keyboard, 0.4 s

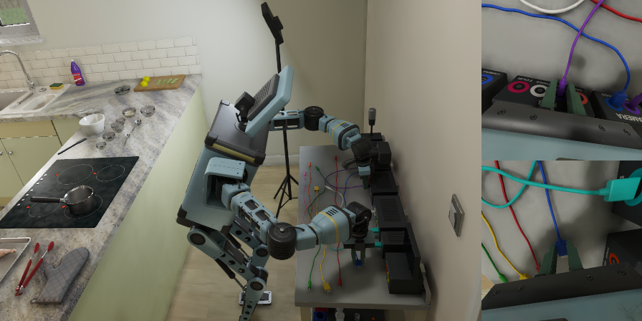R 289 1205 1119, -1 99 -13, 100 0 -7, 19. L 427 1191 1564, 10 100 -1, 14 -1 99, 20. Base. Camera 1239, -7 53 84, 99 13 0

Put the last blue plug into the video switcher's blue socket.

R> d14 r46 w56 q18 x19 L> a7 r18 w1 e1 x1
